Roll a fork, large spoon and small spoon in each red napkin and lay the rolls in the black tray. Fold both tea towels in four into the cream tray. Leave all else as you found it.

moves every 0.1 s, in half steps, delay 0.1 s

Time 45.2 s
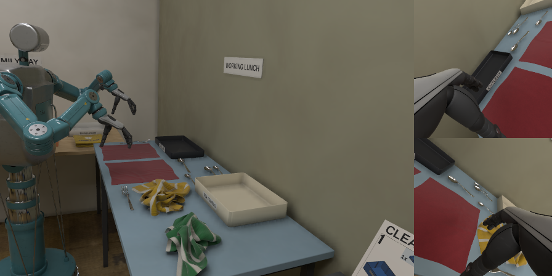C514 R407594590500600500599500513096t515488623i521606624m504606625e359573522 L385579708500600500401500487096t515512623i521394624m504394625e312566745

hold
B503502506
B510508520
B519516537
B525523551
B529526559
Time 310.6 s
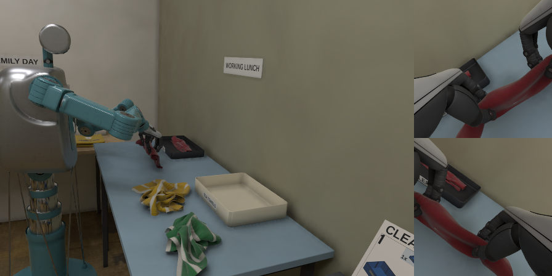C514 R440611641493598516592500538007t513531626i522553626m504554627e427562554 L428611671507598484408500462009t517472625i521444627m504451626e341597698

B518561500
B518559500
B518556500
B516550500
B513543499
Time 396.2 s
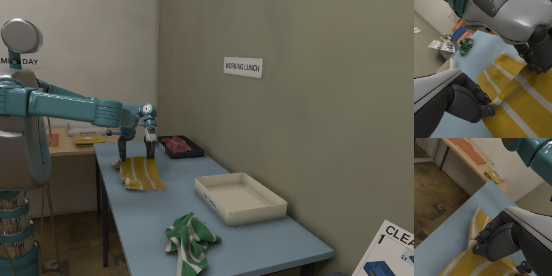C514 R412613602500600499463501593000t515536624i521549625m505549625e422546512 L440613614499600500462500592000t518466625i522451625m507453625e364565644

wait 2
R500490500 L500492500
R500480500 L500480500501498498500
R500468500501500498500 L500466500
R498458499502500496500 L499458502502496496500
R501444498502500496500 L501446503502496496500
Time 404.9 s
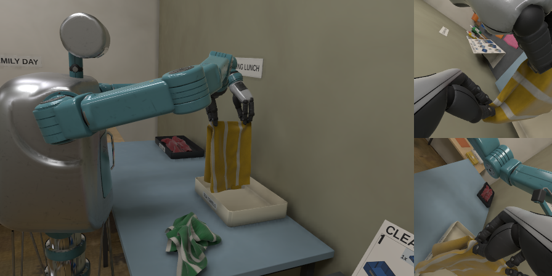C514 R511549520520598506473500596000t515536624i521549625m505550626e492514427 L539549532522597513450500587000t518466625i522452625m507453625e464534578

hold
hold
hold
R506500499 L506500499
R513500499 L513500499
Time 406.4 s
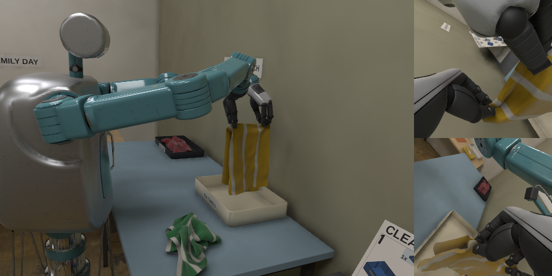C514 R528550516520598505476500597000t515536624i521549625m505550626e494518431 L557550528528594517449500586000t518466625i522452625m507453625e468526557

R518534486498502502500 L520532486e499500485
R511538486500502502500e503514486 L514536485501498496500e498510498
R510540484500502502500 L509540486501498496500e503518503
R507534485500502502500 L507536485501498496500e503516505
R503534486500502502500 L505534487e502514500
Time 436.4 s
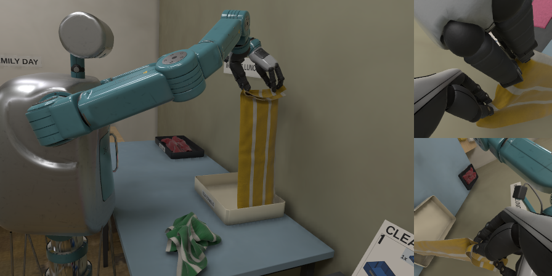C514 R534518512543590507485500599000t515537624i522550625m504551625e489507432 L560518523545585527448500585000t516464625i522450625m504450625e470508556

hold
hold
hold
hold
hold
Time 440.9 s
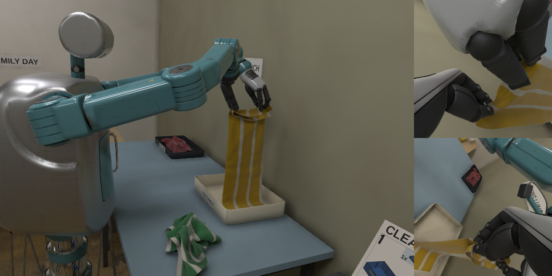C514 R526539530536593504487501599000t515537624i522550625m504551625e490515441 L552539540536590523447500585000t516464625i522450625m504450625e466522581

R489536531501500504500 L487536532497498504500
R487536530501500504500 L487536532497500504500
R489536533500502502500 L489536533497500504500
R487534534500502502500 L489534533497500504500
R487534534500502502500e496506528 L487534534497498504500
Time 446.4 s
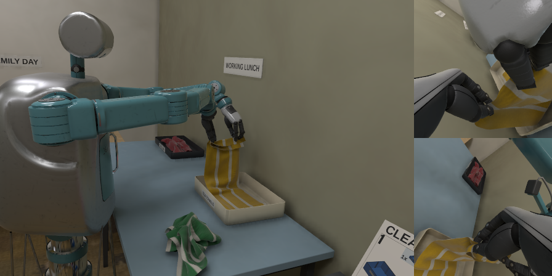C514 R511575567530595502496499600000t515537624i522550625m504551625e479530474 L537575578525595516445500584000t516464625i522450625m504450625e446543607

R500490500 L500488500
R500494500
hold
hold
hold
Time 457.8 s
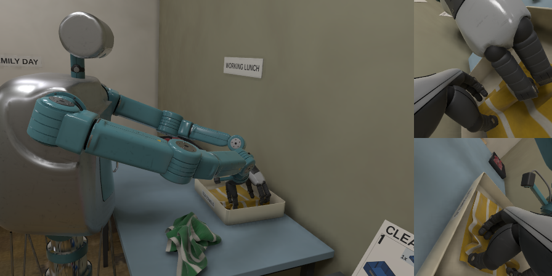C514 R533623522514599503485500599042t515518624i521576625m504575625e488561445 L557624536521597514445500583043t515482624i521425625m504425625e468563567

R497452495 L493456507
R495450493500504500500 L489454508500496502500
R491452491500504502500 L487456508498496502500
R486456486500506502500 L484456510498496502500
R484456483500506502500e510472461 L484458512
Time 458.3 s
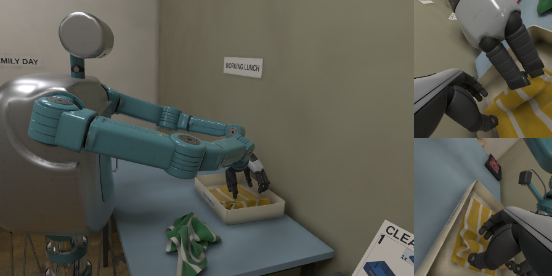C514 R531611521513599501488500599042t515518624i521576625m504575625e491555439 L554612537520597513442500582043t515482624i521425625m504425625e466559575

R484462483e509474467 L484464510500496502500
R486470486500504502500e505480470 L487470508497496504500
R488480488e503488478 L489478506
R491486491e502490484 L493486507
R495492495 L495494503
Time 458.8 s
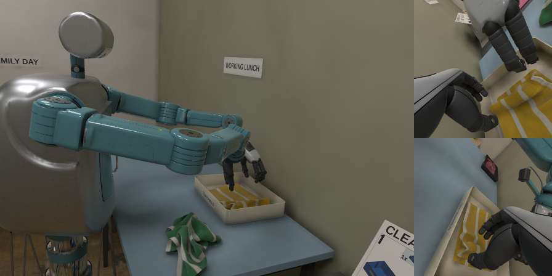C514 R528603517513599501491500600042t515518624i521576625m504575625e493550430 L550604540518598513440500580043t515482624i521425625m504425625e464556582

hold
hold
hold
R498496490500502502500t500499500m500501500 L493494505500498500500i500499500m500499500
R494490475502506502500 L484490510500498502500
R488482458502508502500 L473484516497496504500
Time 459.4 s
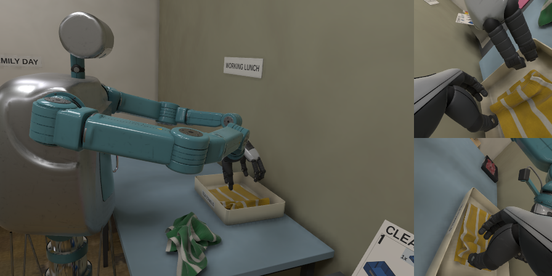C514 R527602515512599500493501600043t515518624i521576625m504576625e493548426 L549603541517598513440500580043t515482624i521425625m504424625e463555585

R484476445499508504500 L464480521497494504500
R481472428499512506500 L455476528497492504500e468484552
R477472415499514506500 L445474528495492505500
R478476406499516506500 L439472525495492507500
R480482404501514506500e470484406 L436476521495492507500
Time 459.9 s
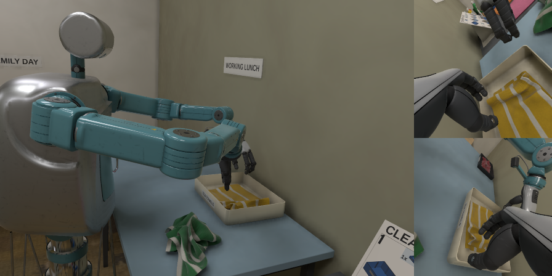C514 R523596499509600500502500600044t515518624i521576625m504576625e492545410 L539598546514598511436500577043t515482624i522424625m504424625e456553595

R480492404501512506500 L433482516495490507500
R483498402499510506500 L430488509495490507500
R485500403499508506500 L429494501495490507500
R485502401499506504500 L430500495493492507500
R487504401499506504500 L429502491493492507500
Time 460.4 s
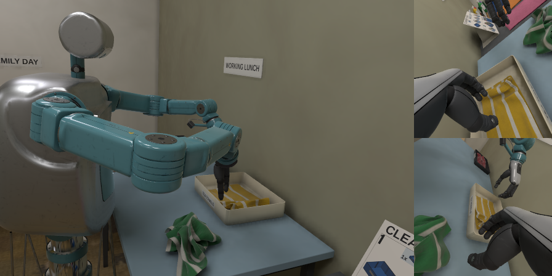C514 R517594471504600500513500599044t515517624i521576625m504576625e479543383 L519594549507600507429500570043t515482624i522424625m504424625e442552608

R489504401499506504500 L429502489495492505500
R491506401499506504500e439490438 L429504485495492505500
R493506404500506502500 L432506483495494505500
R495506416500506502500 L442508483495496505500
R495508430499504504500 L452510484495496505500
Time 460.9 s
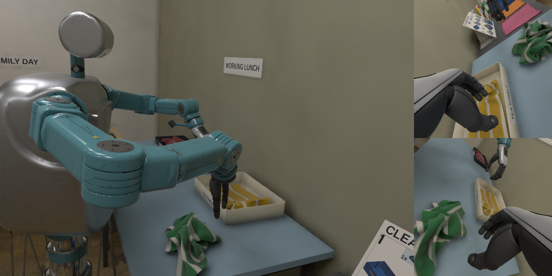C514 R515595448502600500518500598044t515517624i521576625m504576625e466542370 L502594546503600503424500565043t515482624i522424625m504424625e434551613

R498506447500504502500 L464508486
R500504462500504502500 L475506492498498502500
R499504480 L486502496
hold
hold
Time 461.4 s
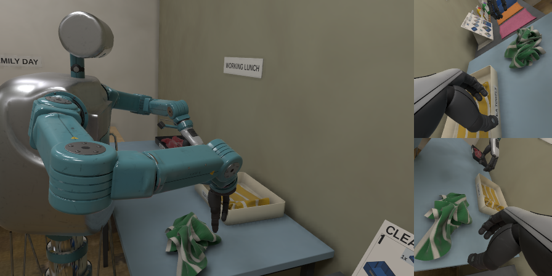C514 R514596435500600500521500598044t515517624i521576625m504576625e458542364 L493596543500600500423500564043t515482624i522424625m504424625e429552615

hold
B499497501
B495490506
R500500498 B489479512
B483468517
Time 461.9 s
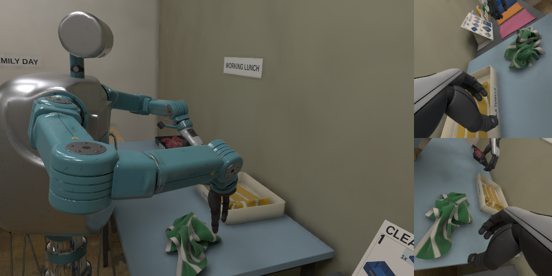C514 R514596434500600500521500598044t515517624i521576625m504576625e459542363 L493596542500600500422500563043t515482624i522424625m504424625e428552613

B479459522
L499500496 B476452526
B474447529
B472445530
B472444530
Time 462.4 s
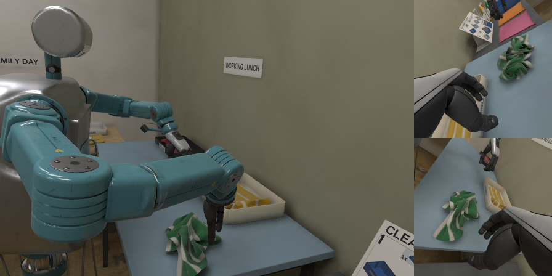C514 R511596420500600500512500599044t515517624i521576625m504576625e462542344 L480596525500600500417500556043t515482624i522424625m504424625e409552590

B474447529
B476451527
B479458523
B483467519
B488477513
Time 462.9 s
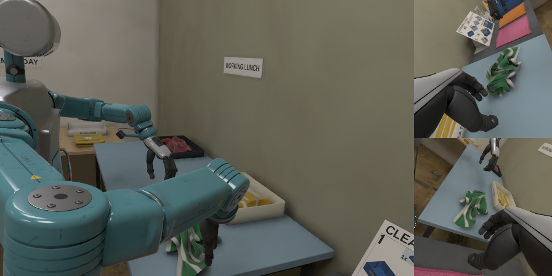C514 R508596400500600500501500600044t515517624i521576625m504576625e469542319 L465596501500600500411500546043t515482624i522424625m504424625e387552557

B493487507
hold
hold
hold
hold
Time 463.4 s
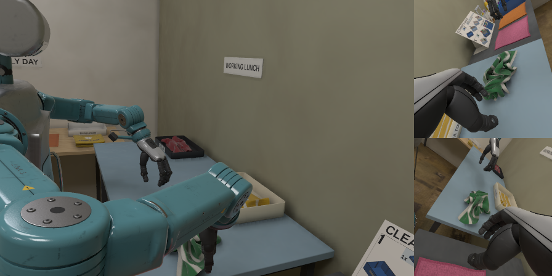C514 R508596398500600500499500600044t515517624i521576625m504576625e470542316 L463596498500600500410500544043t515482624i522424625m504424625e385552554

hold
hold
hold
R496500509t500501500 L501500496500504500500t500498500i500502500m500502500
R493500519m500499500 L504500491500508500500t500496500m500501500
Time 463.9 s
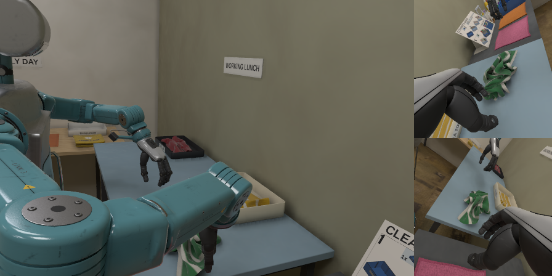C514 R508596398500600500499500600044t515517624i521576625m504576625e470542316 L463596498500600500410500544043t515482624i522424625m504424625e385552554

R488502530 L508502486500512500500t501488498i499507499m500504499
R484504539 L511504483500514500500t500497500i500501500m500501500
R481508548 L515506478500518500500t500490498i500506499m500504499
R477510558500502500500 L517508474500524500500t499505501i500498501m500500501
R475516561 L519512473500526500500
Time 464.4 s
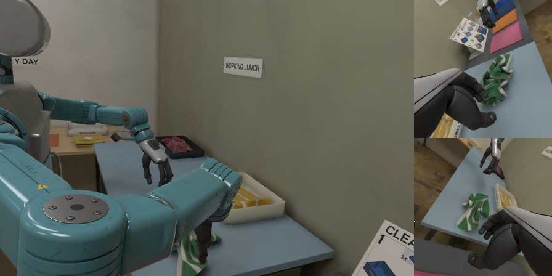C514 R504597408500600500499500600042t515518624i521576625m504575625e475544322 L466597493500600500417500556029t515473623i521430625m504428625e391554552

R476518559 L519516473500524500500
R477522558 L521520474500524500500
R475526557502502501500e524510538 L521522474500524500500
R476532555 L520524476500524500500
R478532554 L520526476500524500500
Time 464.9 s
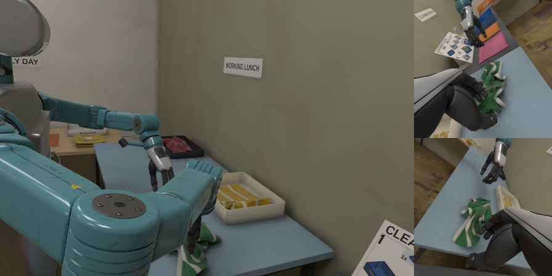C514 R498603423499600500500500600042t515518624i521576625m504575625e481547332 L472602486500600500432500573037t515479624i521427626m504427626e400557547

R482538551500502500500 L522530477500526500500
R483544547 L522534477500524500500
R488542536501502498500 L521538480500520500500
R491538527501502498500 L517540485500516500500
R493530519 L513534490500512500500
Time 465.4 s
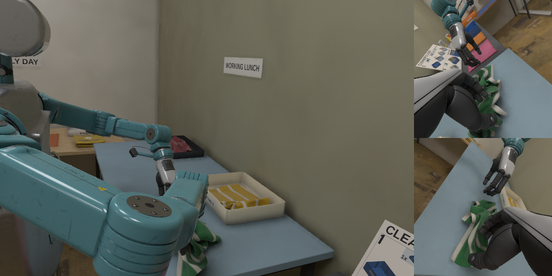C514 R493613435500600500502500600042t515518624i521576625m504575625e485553341 L477611481500600500449500586037t515479624i521427626m504427626e408562541

R496522511 L509524493500508500500
R500512506 L506512496498504499500
R499504502
hold
hold
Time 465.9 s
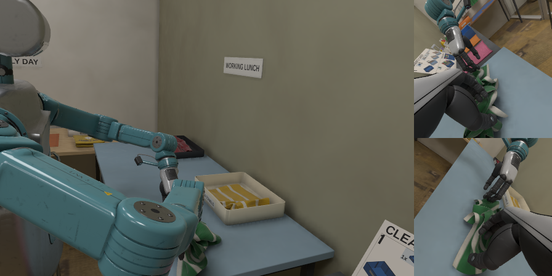C514 R493618437500600500502500600042t515518624i521576625m504575625e485555343 L479615479500600499454500589037t515479624i521427626m504427626e410564540

hold
hold
L499500502
hold
L499500502
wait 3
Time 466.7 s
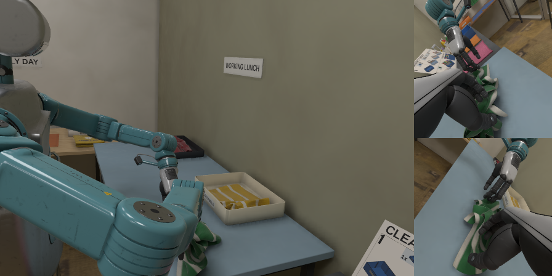C514 R492617437500600500502500600042t515518624i521576625m504575625e485555343 L479615480500600499453500589037t515479624i521427626m504427626e409564540

R498504499 L500504500500502500500
R496508499 L499510502500504500500
R494512498500498500500 L497516501500506500500
R493516497500496500500 L497520501500508500500
R493522497500494500500 L497526503500510500500
R493528497500494500500 L497532503500512500500
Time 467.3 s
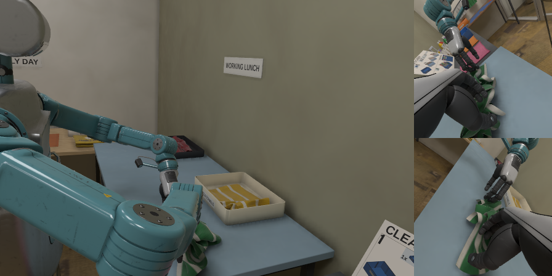C514 R491620437500600500501500600042t515518624i521576625m504575625e484556343 L478618480500600499457501590037t515479624i521427626m504427626e409566539

R496530499500496500500 L499534502502512501500
R500530500500498500500 L500534500502510501500
R502526501 L502532501500506500500e505506493
R502522501 L504528501
R504516501 L506518502501502498500
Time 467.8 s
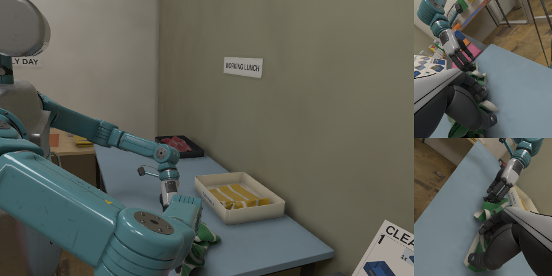C514 R491627436500600500498500600042t515518624i521576625m504575625e484560344 L478627480499600500466500594037t515479624i521427626m504427626e410569537

R504510501 L502514501
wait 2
R500500500
hold
Lm500500499
R500502500 L502502501
R500506500 L502506501
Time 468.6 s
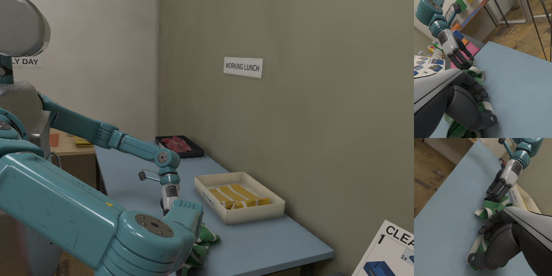C514 R491629436500600500498500600042t515518624i521576625m504575625e484561344 L479629481500600500466500594037t515479624i521427626m504427625e411570536

R500510500 L500508500m499500500
R500510500 L500510500
R501510498 L500510500
R501510498m500501501 L500510500m500499501
L500508500
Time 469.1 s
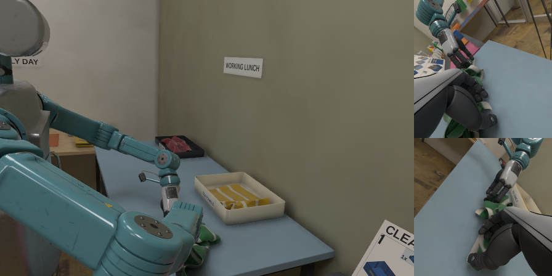C514 R491631437500600501498499600042t515518624i521576625m504575624e483561345 L479631481501600500466500594037t515480624i521427626m504427624e411570535

hold
Ri500499500 Lt501500500
R501510498 Li500499500
Rm500502502 Lm500498501
Rt500503500i500498500m500499501 Lt501497500i500503500m500501501
Rt500505500i500495500m500496501 L500508500499500502500t500495500i500505500m500504501
hold
Rt500505500i500496500m500496500 L499510502t500495500i500505500m500505500
Rt500504500i500496500m500496500 Lt500495500i500505500m500505500
Rt500504500i500496500m500496500 Lt500494500i500505500m500505500
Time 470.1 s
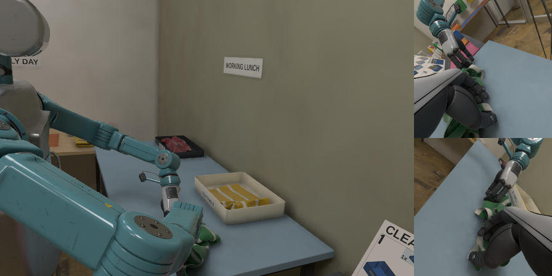C514 R491630437501600501498499600034t515522624i521570625m504570625e483561345 L479631481500600500467500594030t515477625i521432625m504432625e411570535

Rt500505500i500496500m500496501 Lt500494500i500505500m500505500
Rt500505500i500496500m500497501 L498508499t500493499i500505500m500505500
Rt500505500i500496500m500497501 Lt500492499i500505500m500505500
Rt500505500i500496500m500496501 Li500506500m500505500
Rt500505500i500495500m500496501 Lt500494500i500506500m500505500
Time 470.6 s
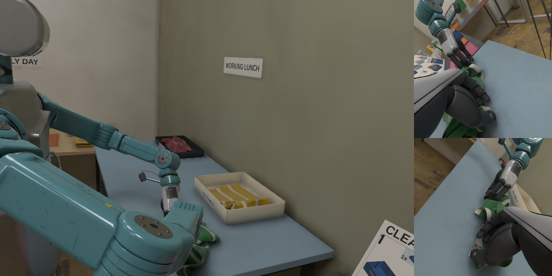C514 R491630437501600501498499600023t515527625i521564625m504565625e483561345 L479631481500600500466500594018t515472625i521440626m504439625e411570535

Rt500505500i500495500m500496501 L499510502t500496500i500506500m500505500
R499508497t500505500i500495500m500496501 Lt500496500i500507499m500505500
R499510497t500505500i500495500m500496501 Lt500495500i500508499m500505500
Rt500506500i500495500m500496500 Lt500495500i500507499m500505500
Rt500506500i500495500m500496500 Lt500495500i500505499m500505500
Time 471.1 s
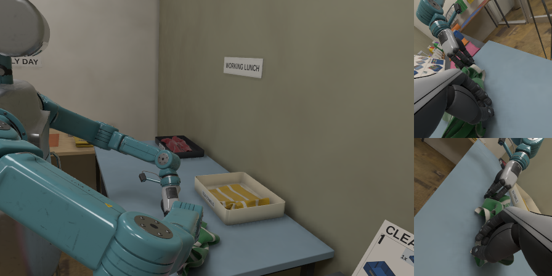C514 R491630437501600501498499600008t515533625i521557626m504557625e483561345 L479631481500600500466501594002t515465625i521449626m504447625e411570535

Rt500507499i500495500m500496500 Lt500494500m500505500
Rt500508499i500494499m500498500 L500510500t500496499m500501500
Rt501508499i500494499m500501500 Lt501486496i499509497m501504498
Rt500507500i500495499 L499508502t502476490i498515493m501507496
Rt500507500 Lt503469487i497518491m501510495
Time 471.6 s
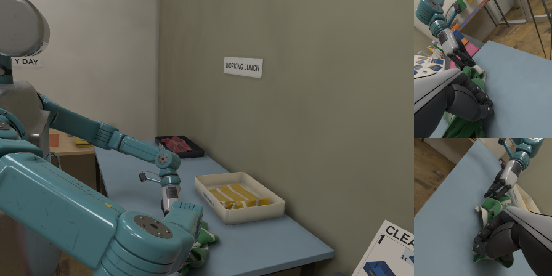C514 R491630437501600501498499600000t515540625i521550626m504555625e483561345 L479631481500600500466500594000t516464625i522453625m504450625e411570535

Rt500507499 L500508500
Rt501512495i499492497m500497499 Lt503473488
Rt503523491i498485494m500492498 L500508500
Rt504530486i497480490m501490496
hold
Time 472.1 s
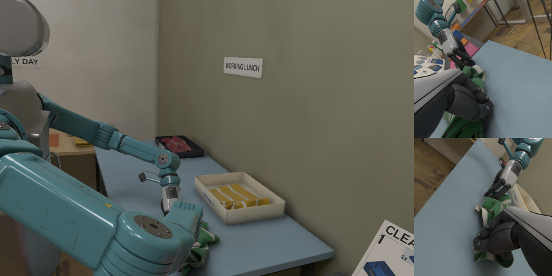C514 R491630437501600500498500600000t513542625i519550625m504554625e483561345 L479631481500600500467500594000t515461625i521455624m503451625e411570535

Rt505530487
Rm500491496
hold
hold
R501510498 L500510500
hold
L500508500
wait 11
R501506498 L500504500
R501500498 L499500502
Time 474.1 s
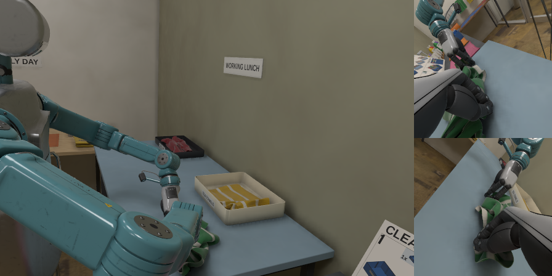C514 R491630437501600501498499600000t513543625i521548625m504554625e483561345 L479631481500600500466500594000t515461625i521455624m503451625e411570535

R501492498499498502500 L497490503500498500500
R499482497 L494480504
R498472499 L494472504500496500500
R498468499 L494468504
R498466499 L496466505500496500500
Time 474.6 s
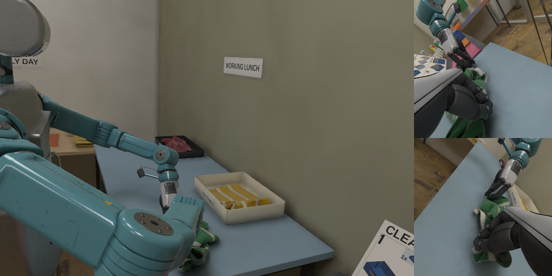C514 R491626436500600500497500600000t513543625i521548625m504554625e484560344 L478626482500600500465500593000t515461625i521455624m503451625e410569537

R498468499499498502500 L494466504
R497472501 L494470504500498500500
R497476501 L494476504499498502500
R500482500 L497482503499498502500
R500488500 L497486501500498500500
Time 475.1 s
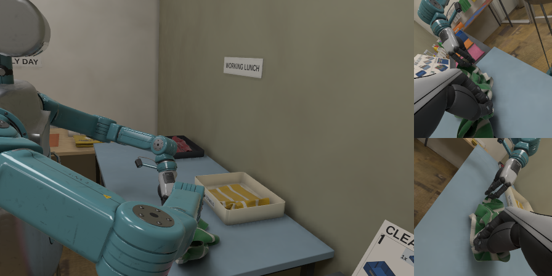C514 R490618436499600500496500600000t513543625i521548625m504554625e484556343 L476618483499600500462500593000t515461625i521455624m503451625e408565540

R500494500
hold
hold
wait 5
R499492502499498497500 L499494504
R499482504 L494484509501498498500
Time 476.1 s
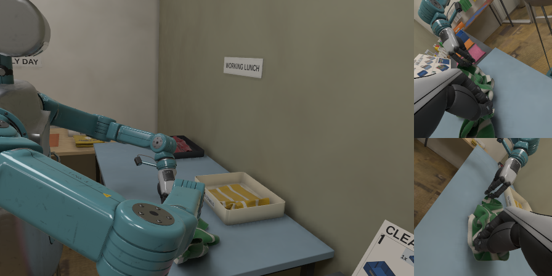C514 R490617436499600500496500600000t513543625i521548625m504554625e485555343 L476617483500600500462500592000t515461625i521455624m503451625e407565541

R498470506501498496500 L491472518501496496500
R497462507501496496500 L487464521501496496500
R497452507500496494500 L485456526502496494500
R496444509500496494500 L483448532502496494500
R498440510500496494500e509466506 L482442534504494495500e470464527
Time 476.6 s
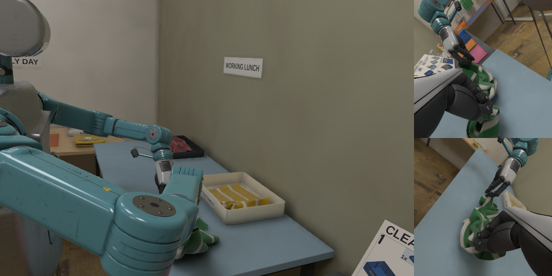C514 R490609438503600500493500600000t513543625i521548625m504554625e486552343 L474610487503600501459500591000t515461625i521455624m503451625e403561545

R499440508500494494500 L483442532504494495500e471464523
R500440506499494491500 L485440531502494494500e470468520
R500438506501496492500 L485440531503496493500e471470519
R500438506501496492500 L485440531503496493500
R500438504501496492500 L488440530503496493500
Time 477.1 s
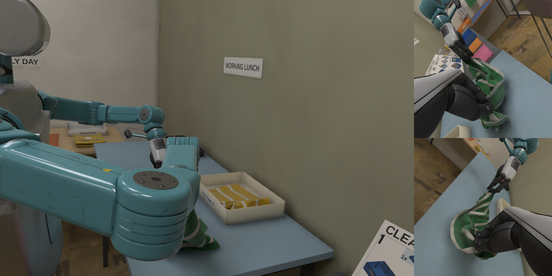C514 R490591440511599501489500599000t513543625i521548625m504554625e488543344 L469593497509599505454500589000t515461625i521455624m503451625e393551552

R502438505501496492500 L489440528505496493500
R502440505501498492500 L489440528506496491500
R502440505500498489500 L489438528506496491500
R502440505502498490500 L489438528505496493500
R503440503502496490500 L490438526505496493500
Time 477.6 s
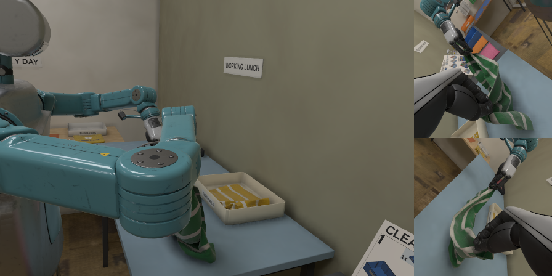C514 R491577441518598502486500599000t513543625i521548625m504554625e488537345 L467578504516598509451500587000t515461625i521455624m503451625e388546554

R505440504502496490500 L491438527506498491500
R505438504501498492500 L491438527504498491500
R505438504501498492500e500466506 L492438525504496491500
R505440504502498490500e499466508 L494438526506496491500
R505442504502498490500e498466506 L495438524506496491500
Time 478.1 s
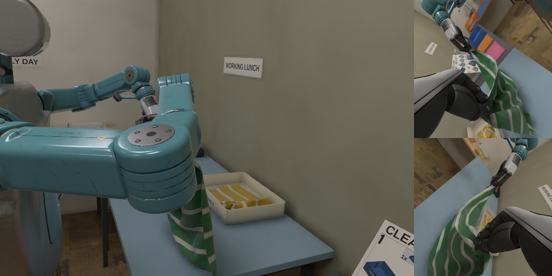C514 R492560442526596504483500599000t513543625i521548625m504554625e489529347 L464561511523596514449500586000t515461625i521455624m503451625e384540555

R506448502501498492500 L496446520505496493500
R506456502500498494500 L495454517504498495500
R506468502500498496500 L497466512501498496500
R504478501500498496500 L499476508501498496500
R502488501 L500488504
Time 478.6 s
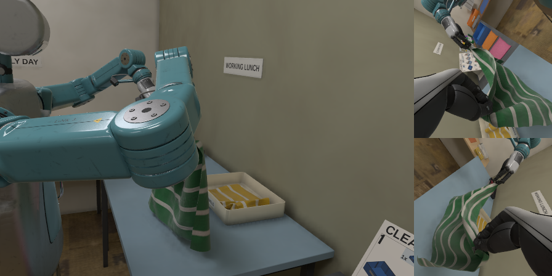C514 R494548443533594506481500598000t513543625i521548625m504554625e488522349 L463548516528594518446500584000t515461625i521455624m503451625e383535556

hold
hold
L500500500
hold
hold
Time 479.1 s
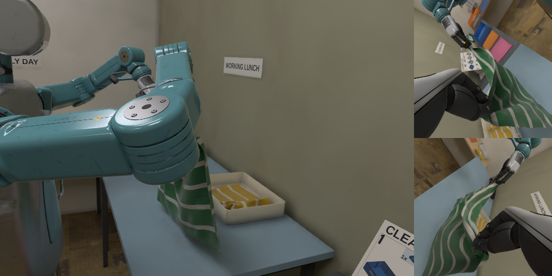C514 R494546443534594506481501598000t513543625i521548625m504554625e488522349 L463546517529594519446500584000t515461625i521455624m503451625e383534556

hold
hold
R504496500 L502496505
R508494501501500498500 L505490509501500498500
R514490501501502496500 L509484514503498497500
